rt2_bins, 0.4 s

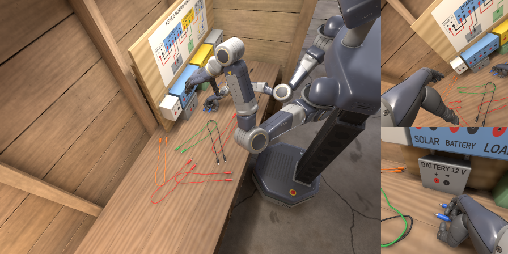R 614 72 3, 1 51 -86, 100 -1 1, 9, tips 18 29 106, 18 64 107, 6 44 74, -10 40 66, -22 39 60. L 489 332 482, 0 0 -100, -100 0 0, 96, tips 15 12 123, 21 -106 124, 4 -106 125, -13 -107 122, -28 -104 102. Base. Camera 201 833 1047, 37 -46 -81, -88 -44 -16

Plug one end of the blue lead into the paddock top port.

0 125 127 123 128 128 128 228 128 128 128 128 128 128 128 128 128 128 128 128 128 128 128 129 128 128 128 128 128 0 128 128 128 128 128 128 128 128 128 128 128 128 128 128 128 128 128 128
